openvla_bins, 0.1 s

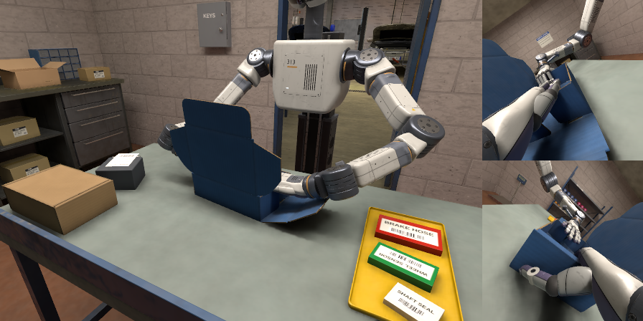R -86 80 910, 34 93 15, 75 -17 -64, 15, tips 89 18 99, 20 36 108, 4 59 123, -10 37 101, -23 47 103. L 107 119 823, -28 69 66, 77 58 -28, 27, tips 49 -105 74, 27 -144 97, 4 -150 106, -18 -145 97, -39 -121 87. Base. Camera 450, -1 -92 -40

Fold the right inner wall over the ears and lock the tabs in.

128 128 128 128 128 128 19 128 128 128 127 127 126 128 124 125 128 127 127 129 127 127 128 128 128 128 128 128 83 128 128 128 128 128 128 128 128 128 128 128 128 128 128 128 128 128 128
